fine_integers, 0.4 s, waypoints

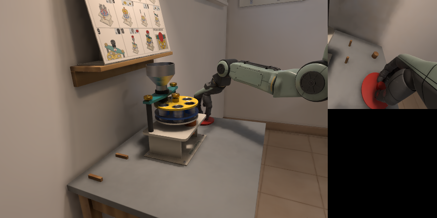R 483 -515 33, 1 0 -100, 64 -77 1, 20, tips 20 36 149, 31 75 150, 8 75 150, -14 48 80. Camera 500 439 397, 17 -93 -32, -99 -15 -6
48349,-51465,3336,29516,10620,86,1986,1967,3620,14926,3076,7538,15045,818,7493,15037,-1353,4828,8025

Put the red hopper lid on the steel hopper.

48335,-51440,3251,29518,10620,80,206,2109,5245,14420,2992,6891,14811,771,6817,14753,-1353,4829,7669
